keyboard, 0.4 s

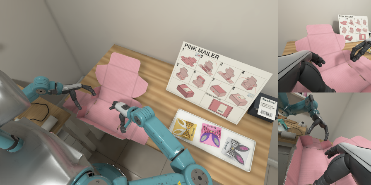R -154 779 369, -38 93 -3, -50 -17 85, 96, tips 15 -12 123, 21 106 124, 4 106 126. L -320 763 463, 52 75 -41, -54 -9 -84, 92, tips 16 7 124, 21 -99 125, 4 -100 125. Base. Camera 873, -5 83 55, 100 6 0

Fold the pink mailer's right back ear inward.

R> d32 r9 s24 k4 e12 j10 L> d34 f22 s2 i12 q3 j10 x1
